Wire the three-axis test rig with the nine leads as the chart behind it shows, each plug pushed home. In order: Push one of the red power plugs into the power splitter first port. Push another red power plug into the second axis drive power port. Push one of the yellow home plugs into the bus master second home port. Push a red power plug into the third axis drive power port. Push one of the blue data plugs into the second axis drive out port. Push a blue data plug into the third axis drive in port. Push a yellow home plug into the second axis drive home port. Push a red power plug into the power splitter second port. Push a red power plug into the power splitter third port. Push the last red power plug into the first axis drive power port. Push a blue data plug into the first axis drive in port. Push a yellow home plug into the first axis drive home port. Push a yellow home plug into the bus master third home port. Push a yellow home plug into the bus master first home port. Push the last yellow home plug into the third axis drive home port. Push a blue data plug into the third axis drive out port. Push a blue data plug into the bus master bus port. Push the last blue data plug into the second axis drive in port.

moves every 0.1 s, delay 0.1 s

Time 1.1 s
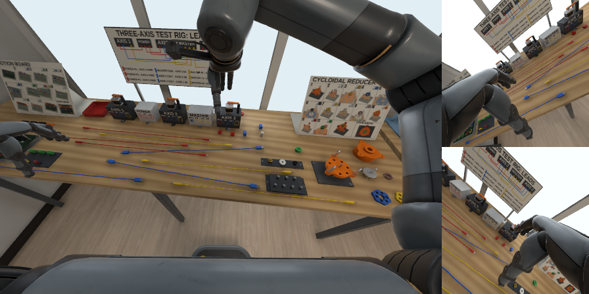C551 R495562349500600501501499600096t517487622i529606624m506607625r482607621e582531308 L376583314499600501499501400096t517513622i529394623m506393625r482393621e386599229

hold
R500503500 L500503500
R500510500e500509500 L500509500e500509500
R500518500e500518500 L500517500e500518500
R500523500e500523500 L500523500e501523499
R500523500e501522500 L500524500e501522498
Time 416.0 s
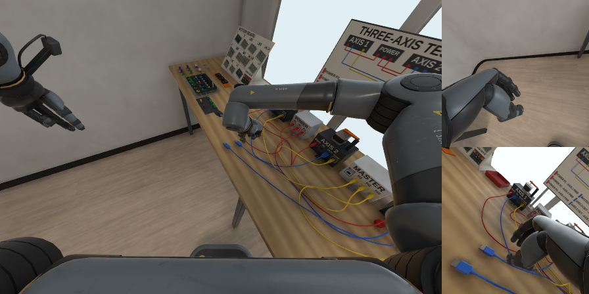C551 R526620362502600506577494563026t517525623i525568624m506568624r487540567e582542310 L398570328525597500588477458019t517471623i525435624m506435624r487460567e373529236

hold
R496507504500501500500
R492514507500502500500
R489520510500503500500
R487523512500504500500
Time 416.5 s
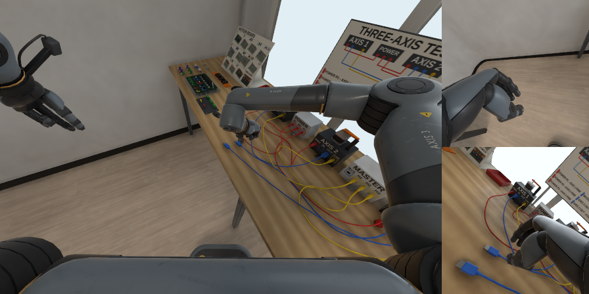C551 R523625365502600506579495561026t517525623i525568624m506568624r487540567e577546312 L398570328525597500588477458019t517471623i525435624m506435624r487460567e373529236

R489526511
R492526508501502500500
R496519504
R498510501
R500503500500500500500
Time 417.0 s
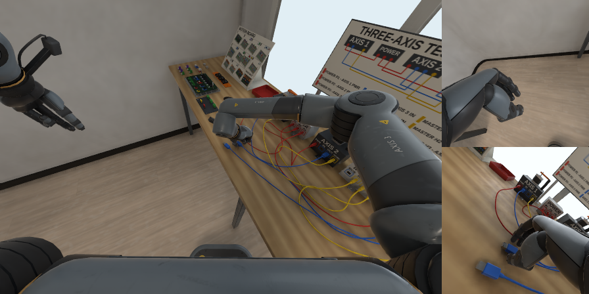C551 R519636369503600506581494558026t517526623i525568624m506568624r487540567e570553315 L398570328525597500588477458019t517471623i525435624m506435624r487460567e373529236

hold
R500503500t500499501
hold
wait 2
R502502499t500501500i500498500m500498500
R502501498t500504500i500496500m500496500
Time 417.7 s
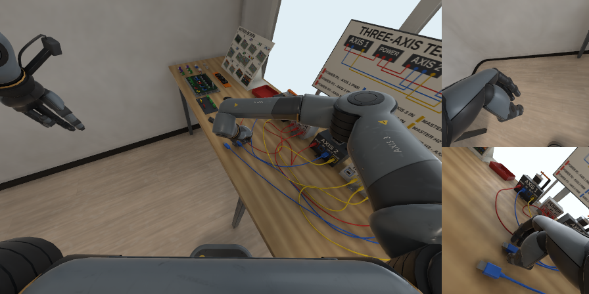C551 R520636369502600506581495558025t517526623i525568624m506568624r487540567e570553315 L398570328525597500588477458019t517471623i525435624m506435624r487460567e373529237

R502502498
Ri500496500m500496500
R502503499t499504500i500496500m500496500
Rt499504500i500496500m500496500
Rt499505500i500496500m500496500
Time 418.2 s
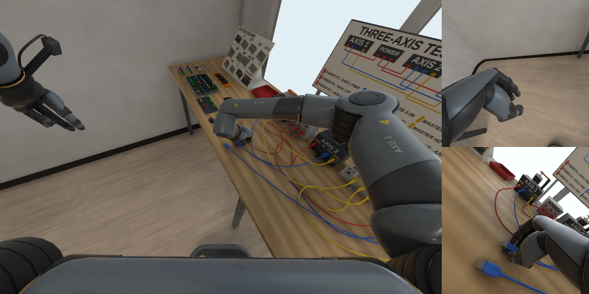C551 R520636368502600506581495558016t517530624i525562624m506562624r487540567e570553315 L398570328525597500588477458019t517471623i525435624m506435624r487460567e373529237

Rt499506500i500496500m500495500
R502504500t500501499i500495500m500501500
Rt500507498i500498499m500498499
Rt501517495i500494498m500494497r500500497
Rt502526491i499491496m500489495
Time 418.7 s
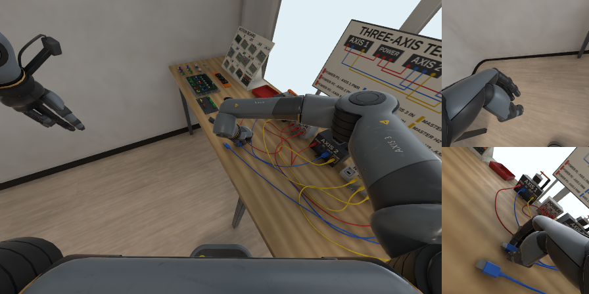C551 R520636368502600506581495558013t517531624i525559624m506560624r487540567e570553315 L398570328525597500588477458019t517471623i525435624m506435624r487460567e373529237

R502503500t503529488i499488495m500488494r500500497
R502500500t503529488i499487495m500488494r500500497
R502496500m500487494r500500497
R501486500i499486495r500500497
R501476499r500500497
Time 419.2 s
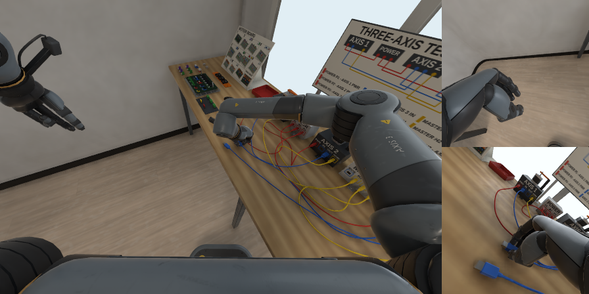C551 R520633368503600506581494558010t517533623i525559624m506560624r487540562e571551314 L398570328525597500588477458019t517471623i525435624m506435624r487460567e373529236

R503465494500504500500
R507456489500509500500i499486494r500501497
R514454479500516500500
R520457470500523499500e512472493
R526465465499527499500r500501498e511466491
